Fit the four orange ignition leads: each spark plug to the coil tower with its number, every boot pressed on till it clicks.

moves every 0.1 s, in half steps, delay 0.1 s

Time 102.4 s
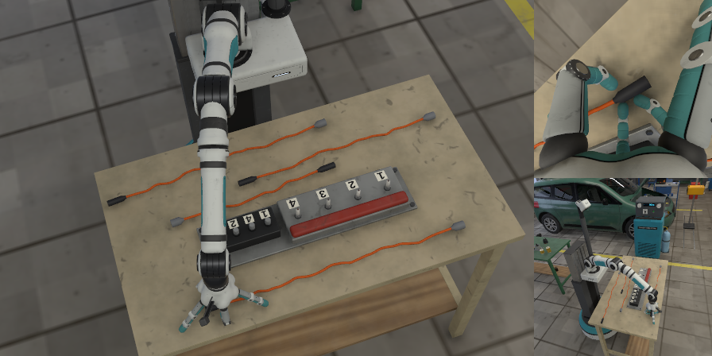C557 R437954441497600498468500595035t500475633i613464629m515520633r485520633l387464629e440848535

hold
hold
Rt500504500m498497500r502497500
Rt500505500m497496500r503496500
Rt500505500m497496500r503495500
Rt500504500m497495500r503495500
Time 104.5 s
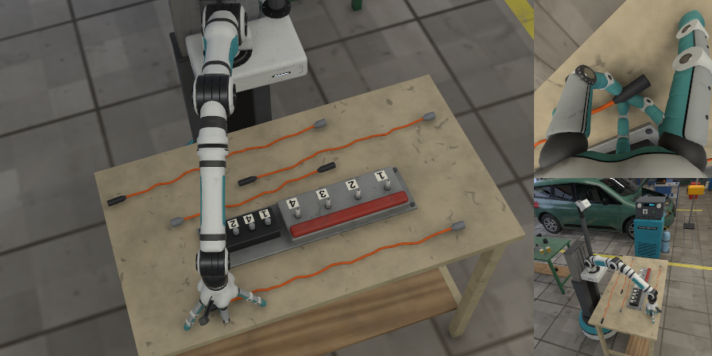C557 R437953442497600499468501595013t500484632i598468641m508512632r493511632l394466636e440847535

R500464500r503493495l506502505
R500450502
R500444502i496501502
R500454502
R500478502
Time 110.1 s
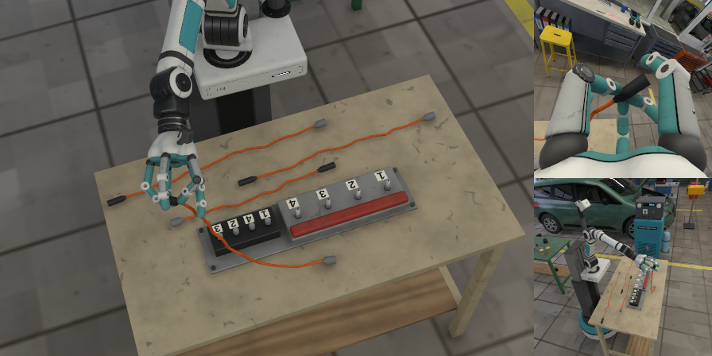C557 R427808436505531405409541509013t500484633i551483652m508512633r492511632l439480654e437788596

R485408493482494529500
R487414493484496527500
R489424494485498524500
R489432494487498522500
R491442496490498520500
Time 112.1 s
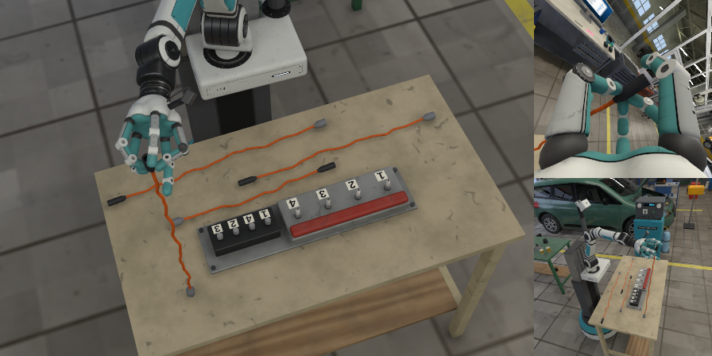C557 R423775431501512401400504500013t500484633i551483652m508512633r492511632l439480654e436789592

hold
hold
hold
hold
hold
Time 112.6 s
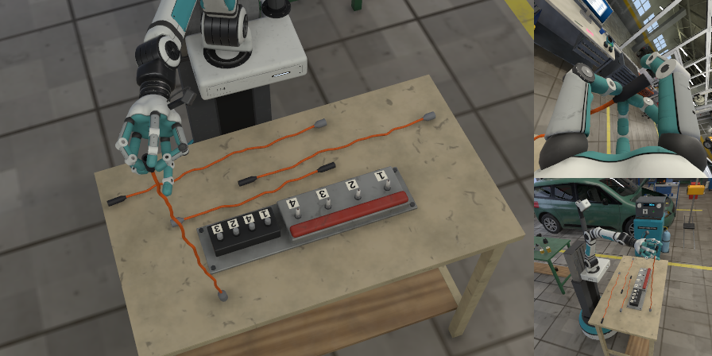C557 R423775431501512401400504500013t500484633i551483652m508512633r492511632l439480654e436789592

hold
hold
hold
hold
hold
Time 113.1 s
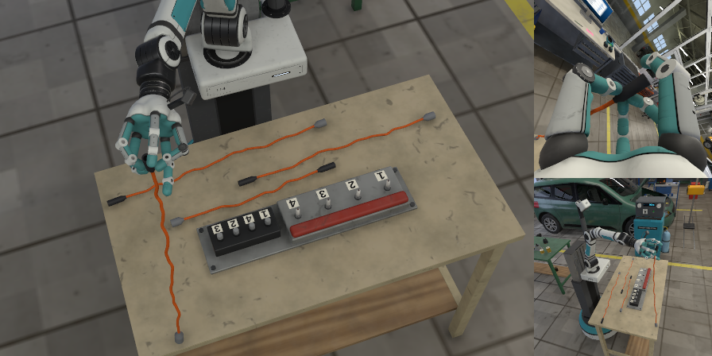C557 R423775431501512401400504500013t500484633i551483652m508512633r492511632l439480654e436789592

hold
hold
hold
hold
hold
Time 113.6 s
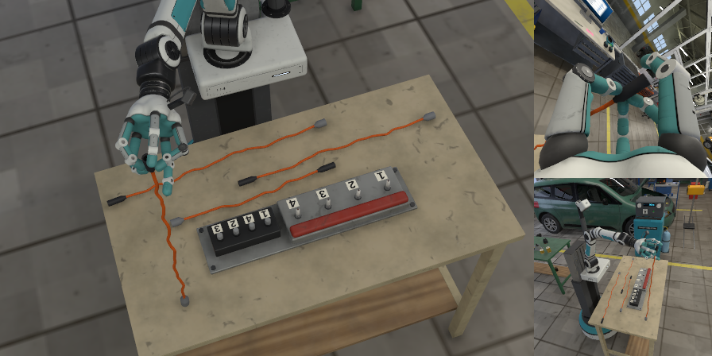C557 R423775431501512401400504500013t500484633i551483652m508512633r492511632l439480654e436789592

hold
hold
hold
hold
hold
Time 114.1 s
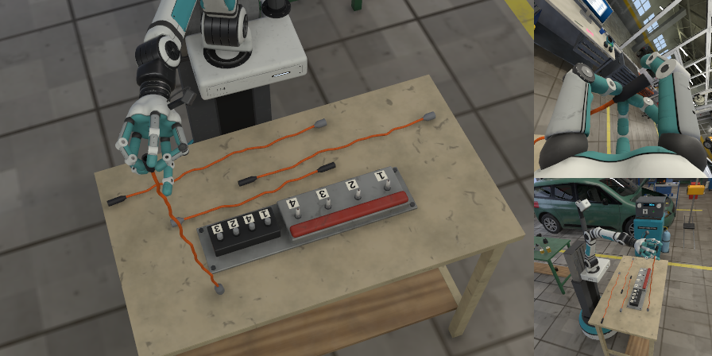C557 R423775431501512401400504500013t500484633i551483652m508512633r492511632l439480654e436789592

hold
hold
hold
hold
hold
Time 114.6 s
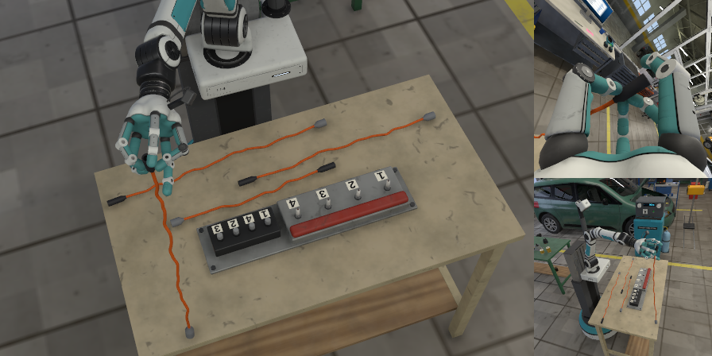C557 R423775431501512401400504500013t500484633i551483652m508512633r492511632l439480654e436789592

hold
hold
hold
hold
hold
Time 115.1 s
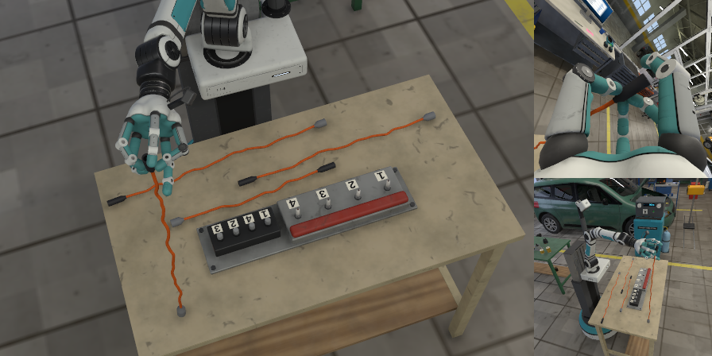C557 R423775431501512401400504500013t500484633i551483652m508512633r492511632l439480654e436789592

hold
hold
hold
hold
hold
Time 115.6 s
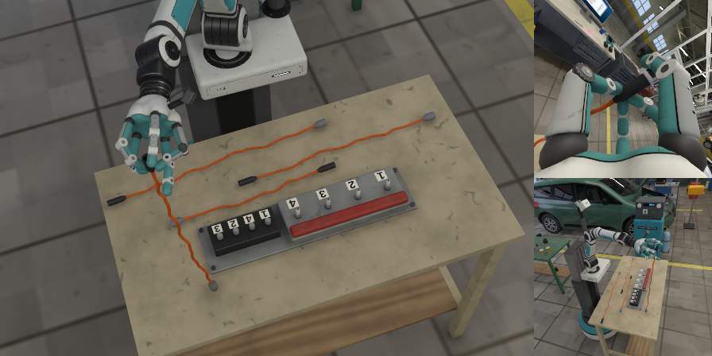C557 R423775431501512401400504500013t500484633i551483652m508512633r492511632l439480654e436789592

hold
hold
hold
hold
hold
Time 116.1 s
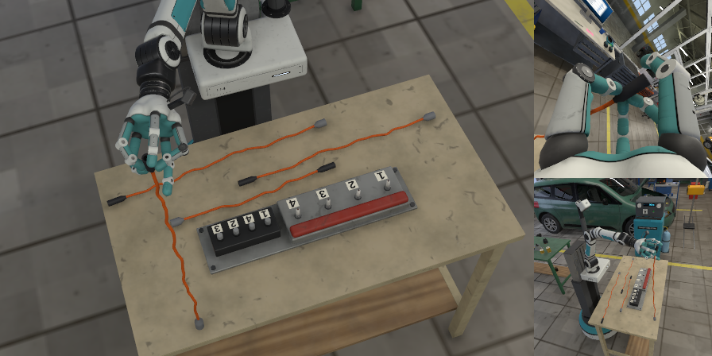C557 R423775431501512401400504500013t500484633i551483652m508512633r492511632l439480654e436789592

hold
hold
hold
hold
hold
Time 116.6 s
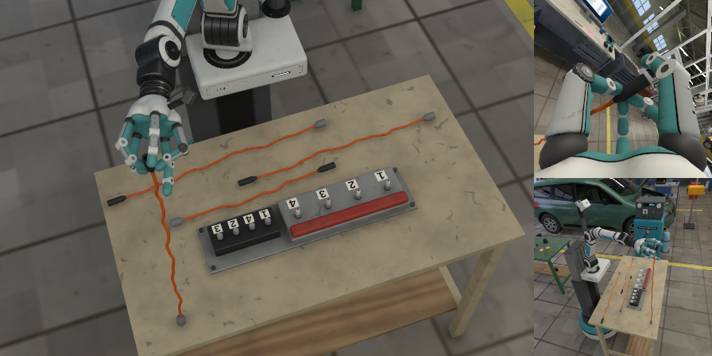C557 R423775431501512401400504500013t500484633i551483652m508512633r492511632l439480654e436789592

hold
hold
hold
hold
hold
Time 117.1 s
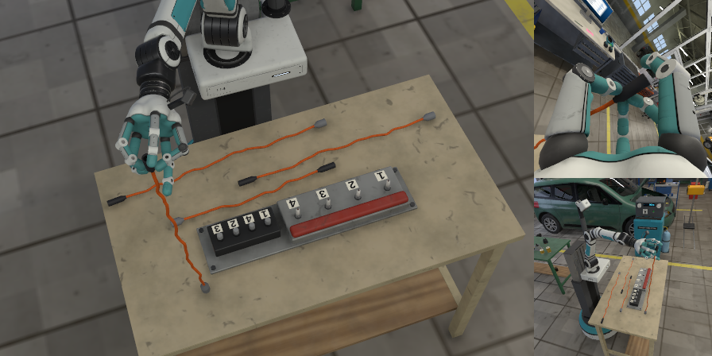C557 R423775431501512401400504500013t500484633i551483652m508512633r492511632l439480654e436789592

hold
hold
hold
hold
hold
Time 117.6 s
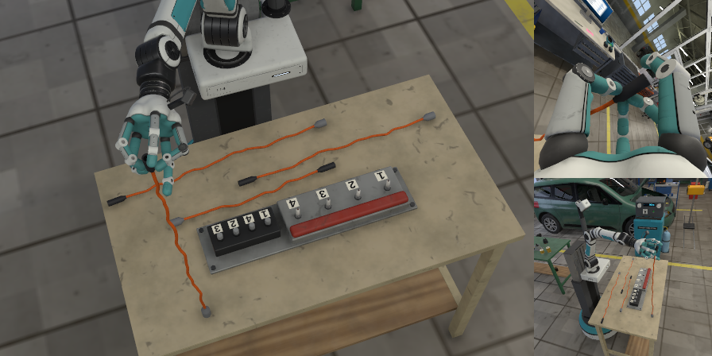C557 R423775431501512401400504500013t500484633i551483652m508512633r492511632l439480654e436789592

hold
hold
hold
R513498509499500506500
R525500515500500512500
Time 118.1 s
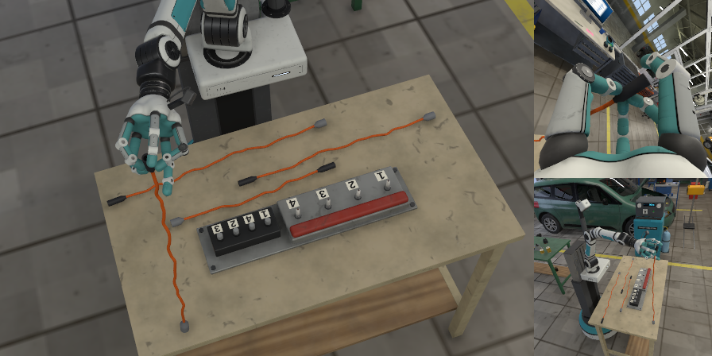C557 R423775432500512401400504500013t500484633i551483652m508512633r492511632l439480654e436789592

R540502522501500516500
R548504524500500518500
R554504527500500520500
R556506527502498521500
R556506527502498521500
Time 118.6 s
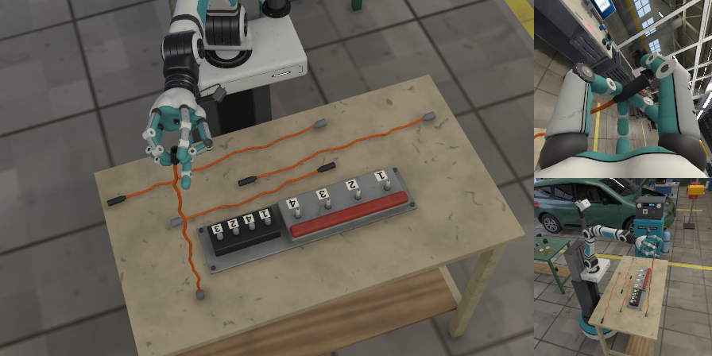C557 R437777438499512401401485499013t500484633i551483652m508512633r492511632l439480654e440787600

R552506527502500519500
R554510527502500519500
R558510528502498521500
R565516531502496523500
R573520535503496525500
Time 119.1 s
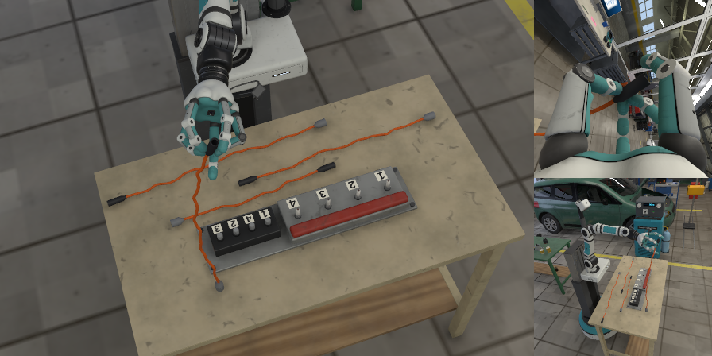C557 R452780445498514401406467498013t500484633i551483652m508512633r492511632l439480654e442785607

R582528539503496527500
R589534542503494527500
R591540543505492525500
R587542542505492524500
R585548542504490521500
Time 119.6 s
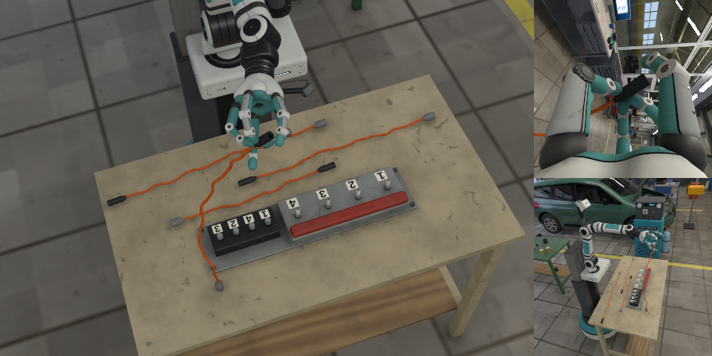C557 R476790455499517401417445491013t500484633i551483652m508512633r492511632l439480654e443785613

R584550541504488521500
R582552541504488521500
R582556541504488521500
R580560540502488521500
R577560542502488521500
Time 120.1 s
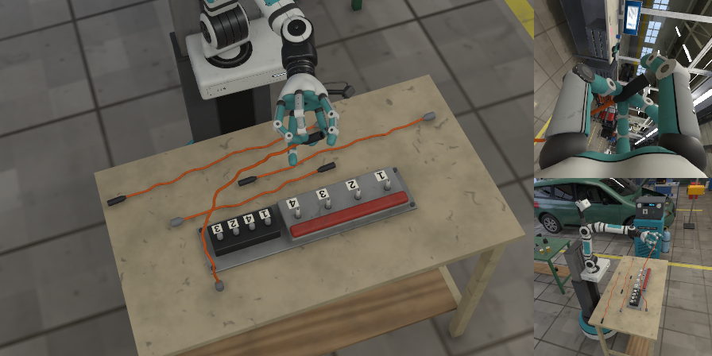C557 R499805466506520402431430482013t500484633i551483652m508512633r492511632l439480654e443785615

R575562542502488521500
R573564543502488523500
R569566542500486522500
R569568544499486524500
R567570544499486526500
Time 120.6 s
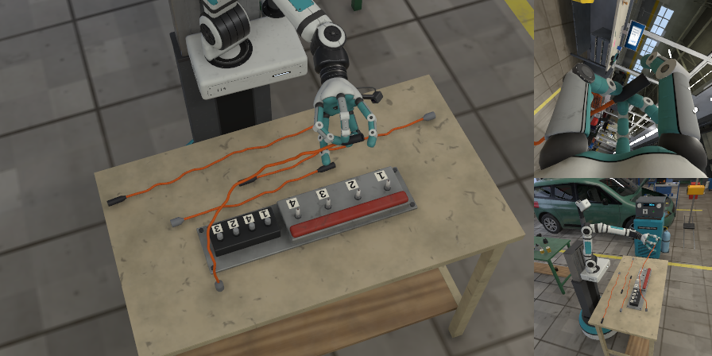C557 R519823477513522403449418475013t500484633i551483652m508512633r492511632l439480654e446785613

R564572546497486526500
R560574545496484528500
R558576544496484530500
R554576546494484531500
R550576545491482533500
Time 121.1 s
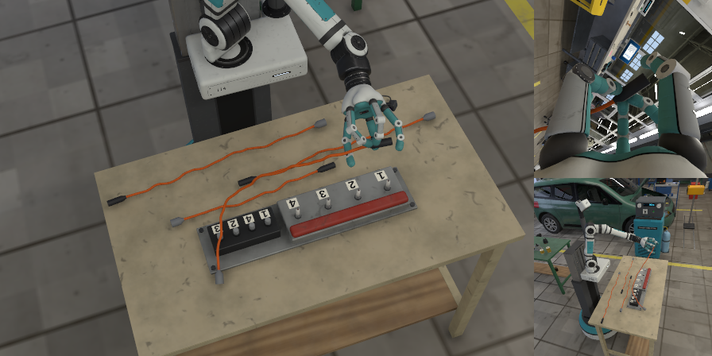C557 R537843489520522405477406473013t500484633i551483652m508512633r492511632l439480654e453786609

R544574544491482533500
R539570540491482533500
R533568539491484533500
R529566536491484535500
R525564536489484535500
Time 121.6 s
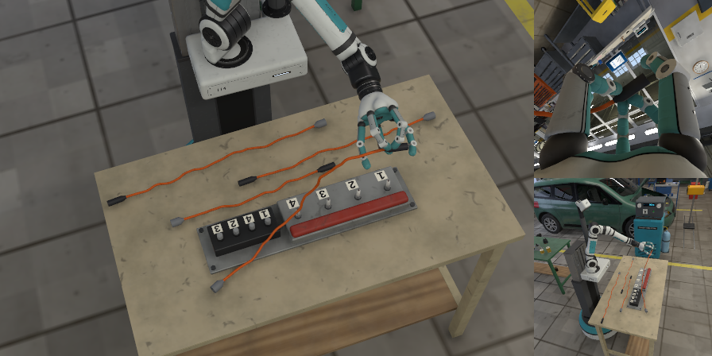C557 R548862500528522406511403480013t500484633i551483652m508512633r492511632l439480655e462789605

R522560533489486533500
R520558533489486533500
R516554532487486534500
R514554531487488534500
R512552531487490534500
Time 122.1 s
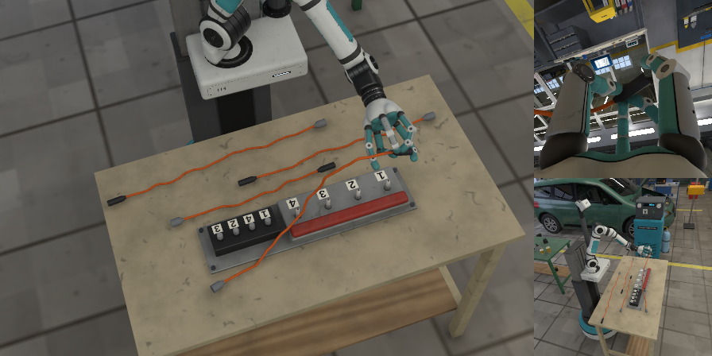C557 R553878508532521408543410494013t500484633i551483652m508512633r492511632l439480655e471792602

R510548533487490534500
R508546532487490534500
R506546532487492534500
R504544531485492536500
R502542531485492536500
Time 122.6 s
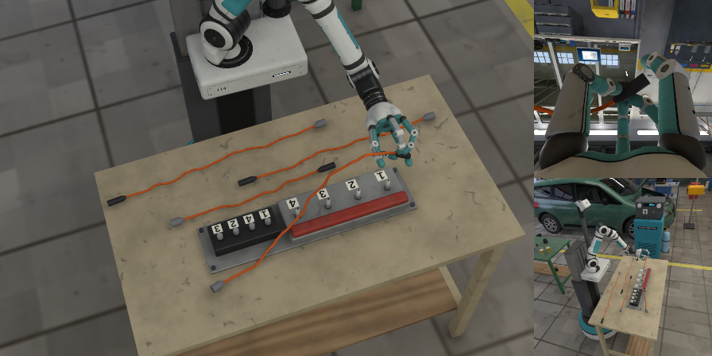C557 R556891517533520408569428509013t500484633i551483652m508512633r492511631l439480655e480796601

R502540529487494534500
R501540525487494534500
R500540522487494536500
R498542518487494536500
R499542514487496534500
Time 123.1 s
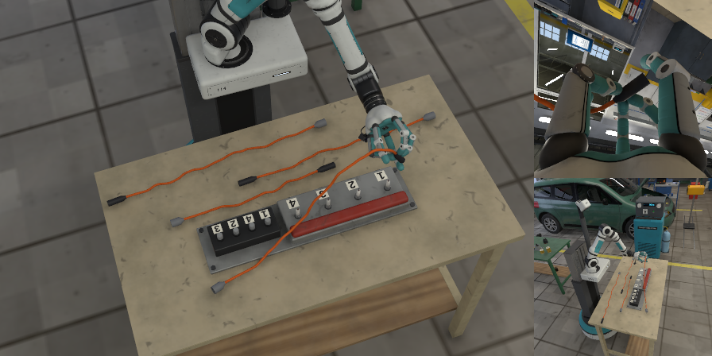C557 R557903523532519407587456521013t500484633i551483652m508512633r492511631l439480655e489802600

R499542506487494534500
R498540500487494536500
R496538497489494533500
R497534495490496529500
R497526493491496523500
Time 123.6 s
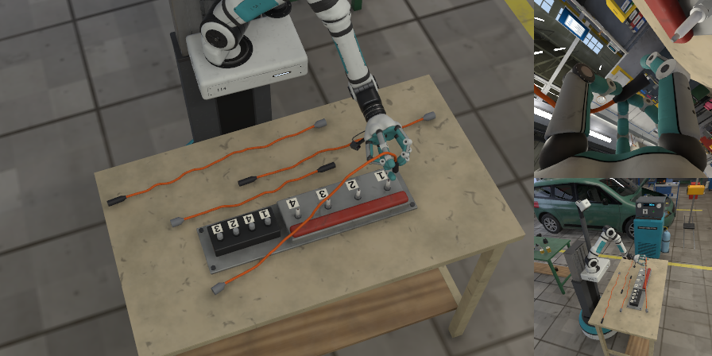C557 R557914523531519407595487529013t500484633i551483652m508512633r492511631l439480655e497809597

R495522495494496519500
R495516497495496513500
R496510497496498509500
hold
R498500500500500502500
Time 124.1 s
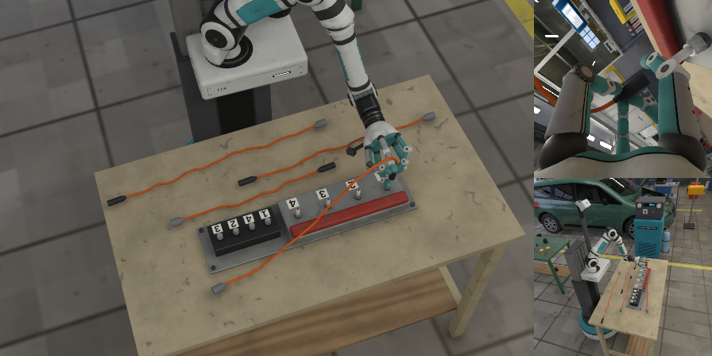C557 R557918521531519407595499532013t500484633i551483652m508512633r492511631l440480655e500812595

R498498502
hold
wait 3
R496496501
hold
hold
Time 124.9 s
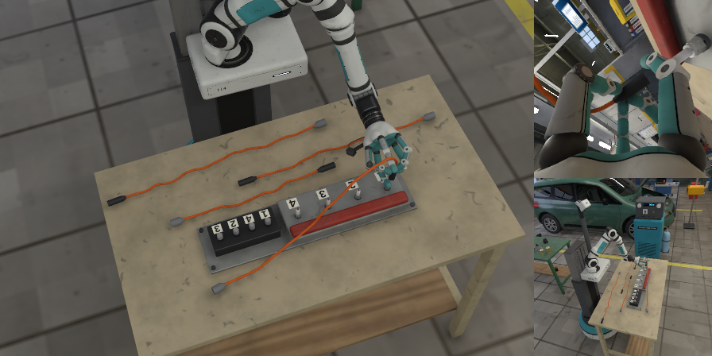C557 R556918521531519407595500532013t500484633i551483652m508512633r492511631l440480655e500812595

hold
R495504503501500496500
R493510507502502492500
R490512508504502491500
R490510508504502491500
hold
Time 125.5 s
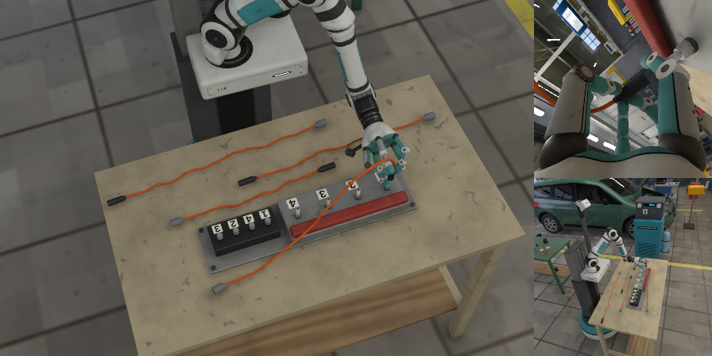C557 R555920523531519407595493531013t500484633i551483652m508512633r492511631l439480655e501813595

R496500501500500498500
R498498502
R498498502
hold
hold
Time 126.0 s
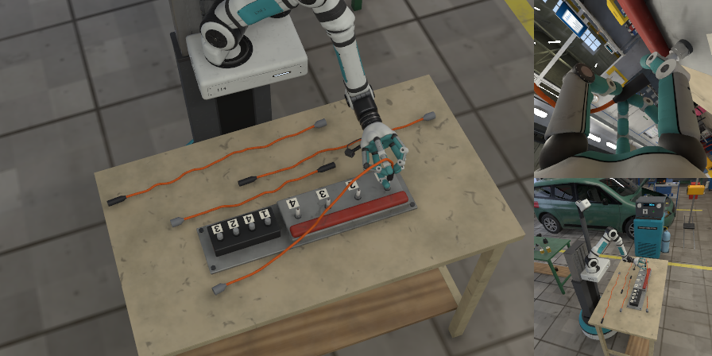C557 R555921523531519407595492530013t500484633i551483652m508512633r492511631l439480655e501814595

R498504502500500498500
R498512502503500496500
R498514502
R498510502500500498500
R500508502l501500500
R500508502
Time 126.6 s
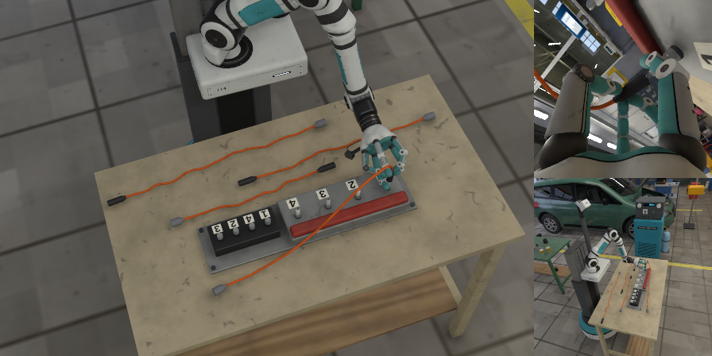C557 R555924523532520407595490530013t500484633i551482652m508512633r492511631l439480655e503816594

R497508504
R497510505
R496512507m498494496r502494496l501501500
R496514507i505501500
R499514506
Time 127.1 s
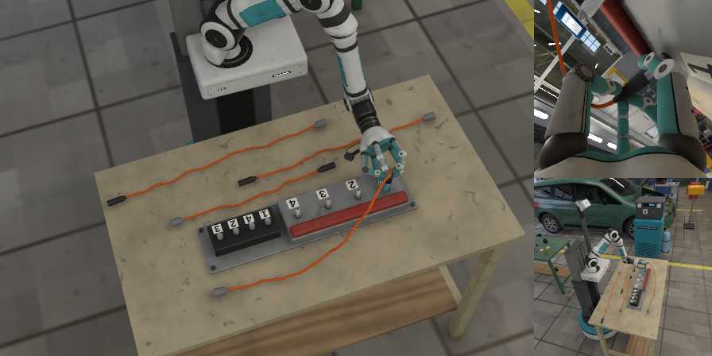C557 R554927524532520407595490530013t500484633i547481652m508512633r492511631l440480655e505818594

R499514504
R502512502
Rl501500499
R502504502i506502500
R501504504i507502500l502501500
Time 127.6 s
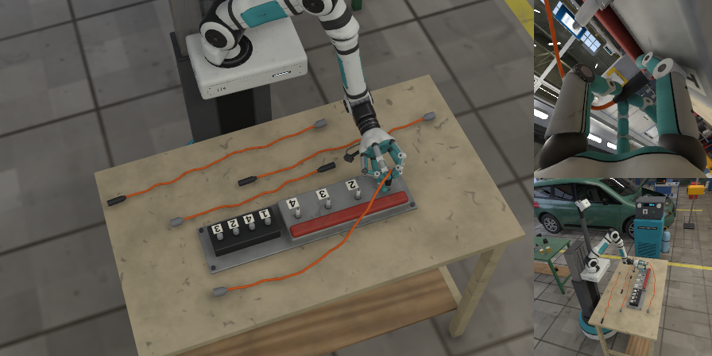C557 R555929524531520407595491530013t500484633i546480652m508512633r492511631l442481654e506820594

R499504506l503501500
R497504505i508503500l504501500
R495504503r501495497l502501500
R494504501
R496504499
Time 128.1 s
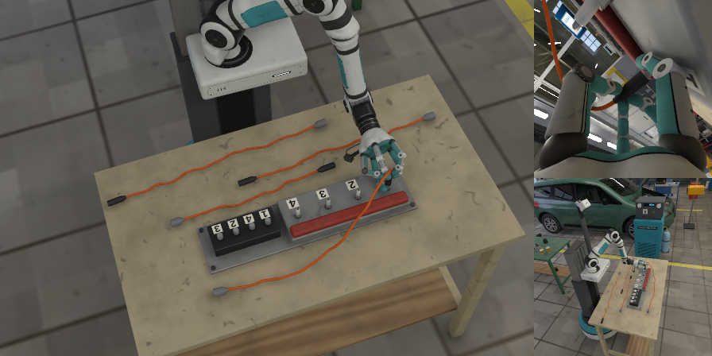C557 R554929524532519407595491530014t500484633i546481651m508512633r492511632l445482654e506820594

R498504498
R500506498
R502506498
R502506500
R502506502
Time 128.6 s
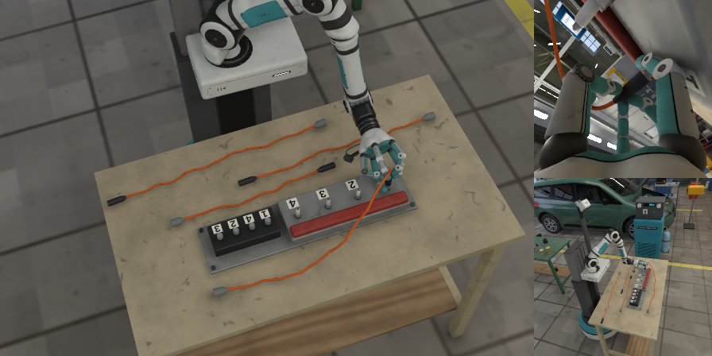C557 R555929524531520407595491530014t500484632i545480651m508512633r492511632l445482654e506820594

hold
R500506502
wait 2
R498502502
R498500502
R500498502
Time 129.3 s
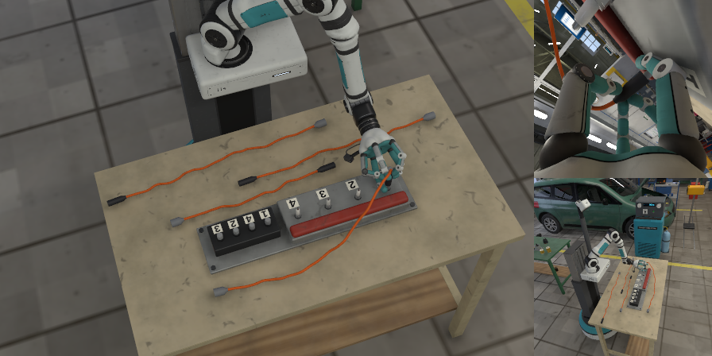C557 R555929524532520407595491530014t500484632i545480651m508512633r492511631l445482654e506820594

R500496502
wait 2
Rt500501504i501507499m502503500r498503500l502500499
Rt500503503
Rt500504502m504505503r495505504
Rt500501503m505505504r494504504l503501499
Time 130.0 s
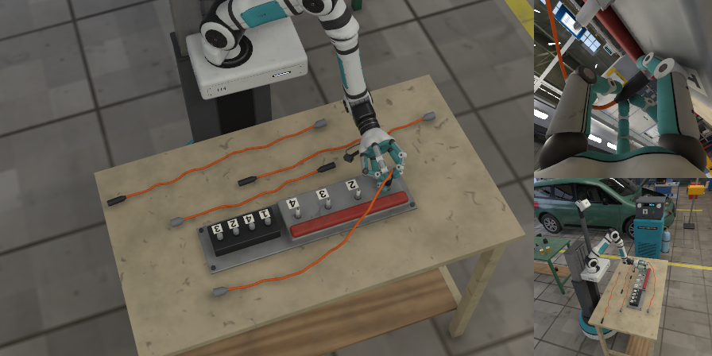C557 R554929524532520407595491530018t500485636i546482651m510516634r491515632l447483653e506819594

Rt500497505m506505504r494504504l503501499
Rt500491506m505506504r495506504l503501499
Rt500486507m504506503r496507504l503501499
Rt500488506m503506502r497507503l504501499
Rm503505501r497506502l504501499
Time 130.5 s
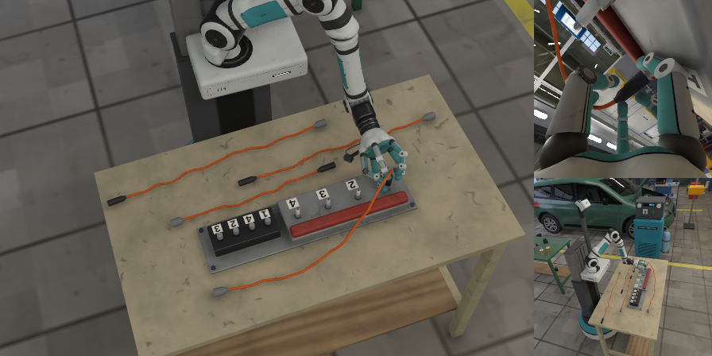C557 R554929524532520407595491530041t500473645i546482651m517524640r483523639l452484652e506819594

Rt500498501m503504500r497505501l504501499
Rt500501500m503504500r496505501l503501499
Rt500501500m503504500r497505501l503501499
R499498504l505502498
R496496511502500500500l505502498
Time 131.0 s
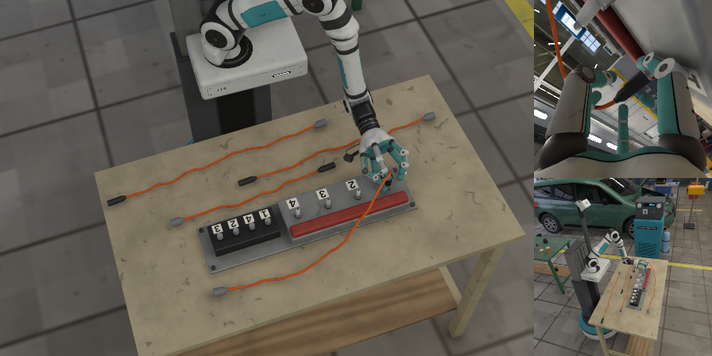C557 R554929524532520407595491530052t500471646i546482651m522530640r479530640l457486650e506819594

R493492523504500503500l504502498
R487486536505498505500l504502497
R483484545508498510500i501506499l503501498
R482482547508498512500
R483484544508498510500m499499503r500499503
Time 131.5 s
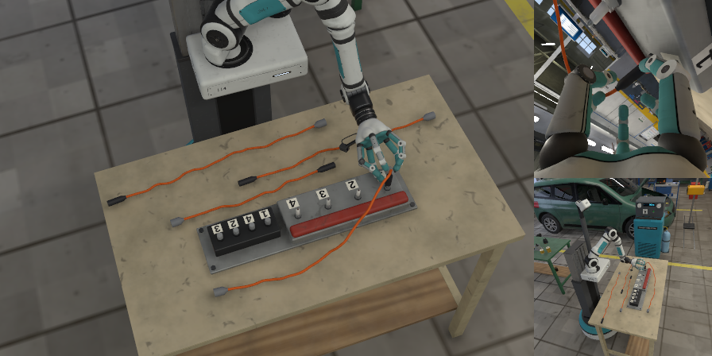C557 R552926533531526409595496532053t500471647i547488650m522531640r479531640l463488647e502813600

R483488535507498507500m497496502r502496502
R487490526505500507500m496495502r503495502
R493494513m498497502r502497502
R497498505m499499502r501499502
Rm501500503r499500503
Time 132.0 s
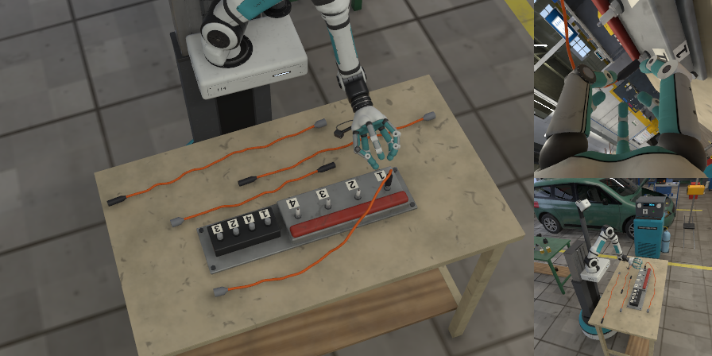C557 R549925538530531410595500532048t500471647i547488650m519527644r481527644l463488647e499808604

Rm501501503r499501503
Ri492501498
Ri493500502
Ri487501499
Ri484503496
Ri484504496
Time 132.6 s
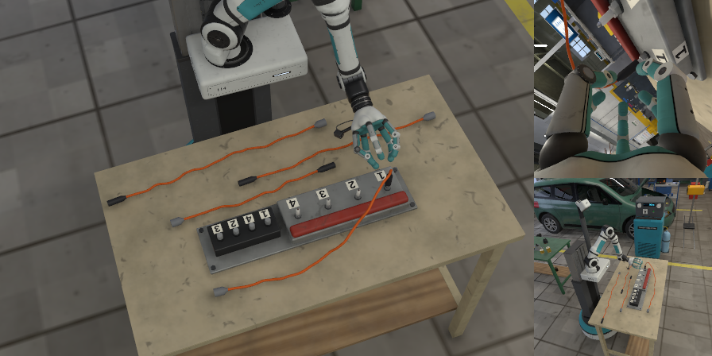C557 R549925538530531410595500532050t500471647i537488650m520528647r479528647l463488647e499808604

Ri485505495
Ri486505494
Ri486505493
Ri486504492
Ri487504491
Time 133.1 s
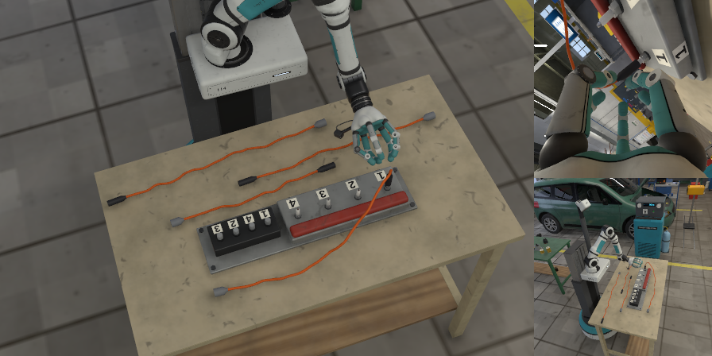C557 R549925538530531410595500532050t500471647i514496641m520528647r479528647l463488647e499808604

Ri488504491
Ri488504490
Ri489504490
R498498500i490503489
R500498490i490503489
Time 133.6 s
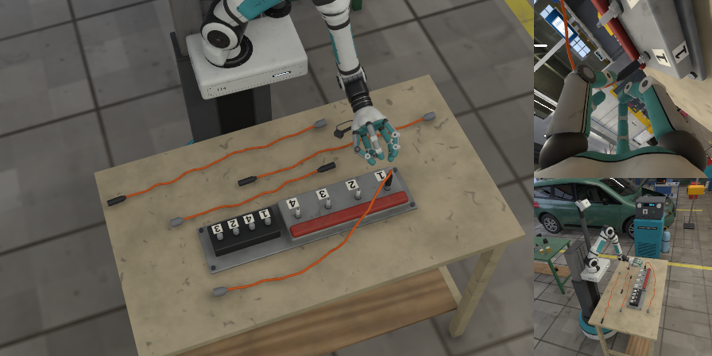C557 R549925538530531410595500532050t500471647i496501627m520528647r479528647l463488647e499808604

R504500480i491503488
R508502469i492503488
R510502461i493502487
R510500461i493502487
R507500467i494502487
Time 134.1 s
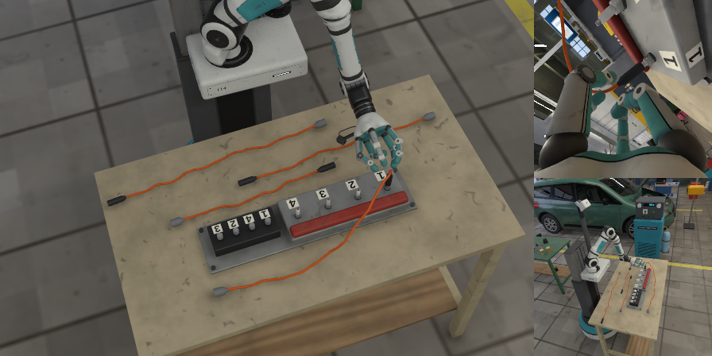C557 R551925531530531410595500532050t500471647i484505609m520528647r479528647l463488647e499810599

R505500476i497501489
R501500484i499500492
R502498492i500500494
hold
hold
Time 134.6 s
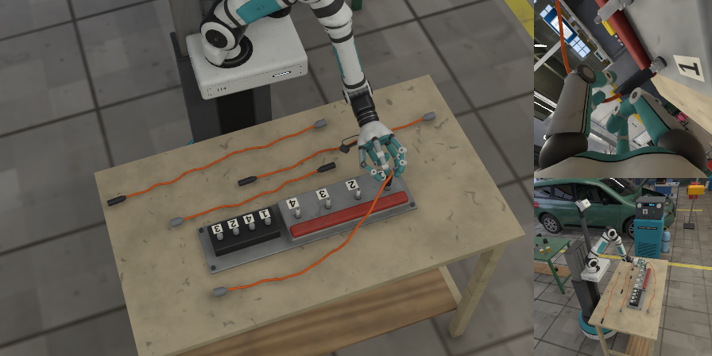C557 R553926526530531410595500532050t500471647i480506595m520528647r479528647l463488647e499811597

hold
Rt500512500m496494501r504494501
hold
Rt500510500m496494501r504494501
Rm494493499r506492499
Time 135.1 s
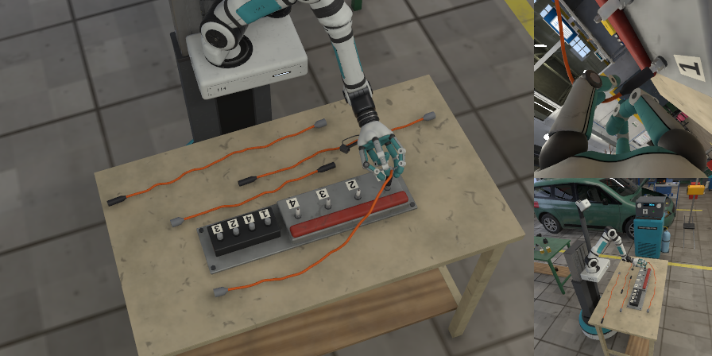C557 R553926526530531410595500532034t500483647i480507594m517523648r483523648l463488647e499811597

Rm495493499
hold
hold
Rm498497499
Rm497497498
Rm497496497
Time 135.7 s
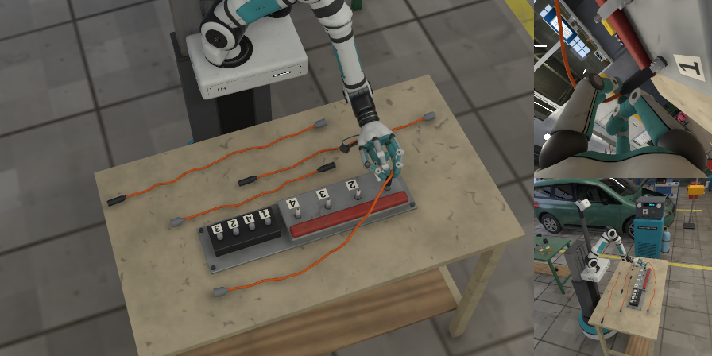C557 R553926526530531410595500532023t500484647i480507594m513517647r488517647l463488647e499811597

Rm497495497
Rm497495497
Rm498496498
Rt500514497m496494500r505493499
Rm494491497r509488493
Rt500512496r509488492
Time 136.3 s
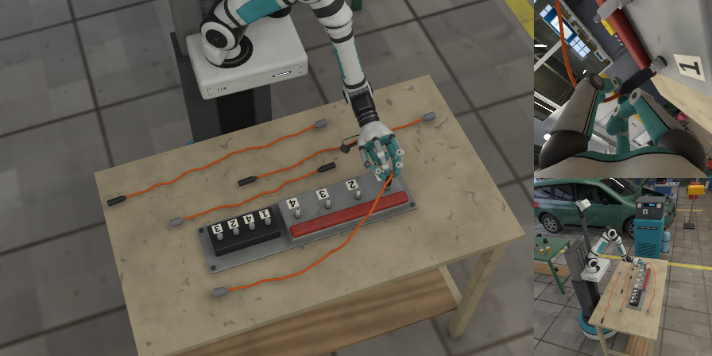C557 R553926526530531410595500532016t500489647i480507594m511516647r490514647l463488647e499811597

Rt500516492r509488492
Rt500521487r508488491
Rt500522486
Rt500524484
Rt500525482
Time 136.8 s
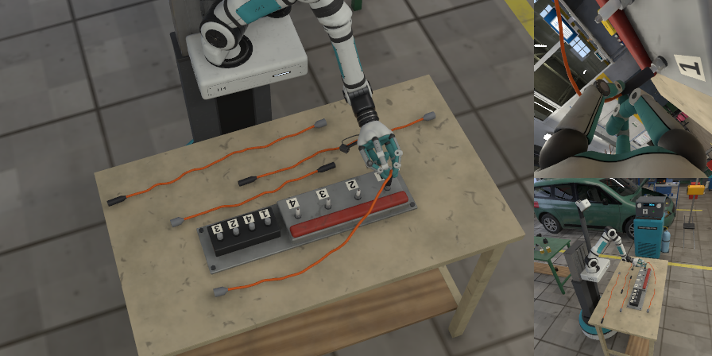C557 R553926526530531410595500532013t500492647i480507594m510517648r492512645l464488647e499811597

Rt500526480
hold
hold
R500500502
R502502502
